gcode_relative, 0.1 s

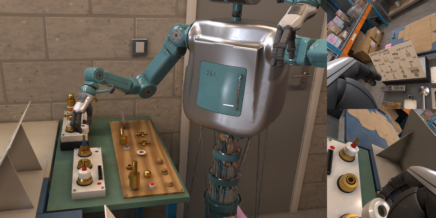R 452 -428 144, -1 0 -100, 98 17 -1, 36, tips 15 20 124, 21 71 125, 4 71 125. L 401 318 530, 0 0 -100, -100 0 0, 96, tips 15 12 123, 21 -106 124, 4 -106 125. Base. Camera 1289 598 696, -75 -56 -34, -61 79 3

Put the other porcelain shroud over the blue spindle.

T1 G91 G1 X0.3 Y0.0 Z-2.0 A0.0 B0.0 C0.0 S21.7
